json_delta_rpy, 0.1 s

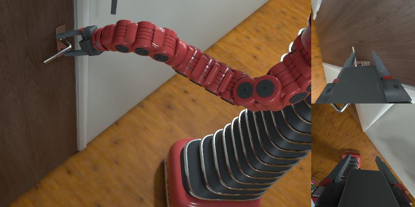R 647 -233 1151, 0 0 -100, 0 -100 0, 80. L 798 -18 1144, 77 -30 -57, 40 -47 79, 50. Camera 685 772 2009, -16 -55 -82, -99 4 17

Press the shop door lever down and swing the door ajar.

{"right": {"position": {"x": 0.1, "y": 0.2, "z": 0.0}}, "left": {"position": {"x": -3.2, "y": -6.6, "z": -0.4}, "rotation": {"roll": -1.2, "pitch": -1.4, "yaw": 1.4}}}
